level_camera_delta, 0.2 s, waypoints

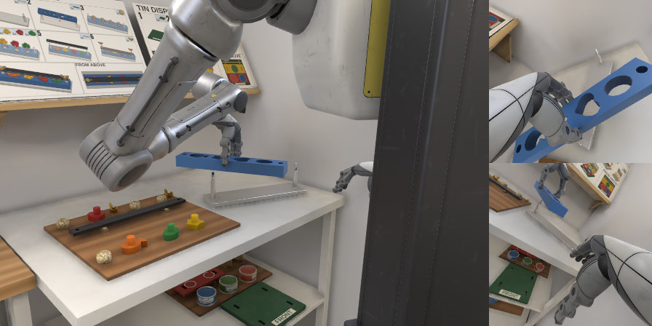R 302 354 965, -20 94 27, -56 -33 76, 104, tips 9 -10 133, 25 112 135, 7 113 135, -11 113 131. L -36 270 1075, 1 100 -1, -30 0 -95, 51, tips 13 -16 134, 25 -83 135, 7 -84 135, -11 -84 131. Base. Camera 415, 0 25 97, 100 -2 0

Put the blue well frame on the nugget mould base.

R500500500i500500500m500500500r500500500 L519497520501481501485t505453484i498527493m500517495r500506499 B500500500
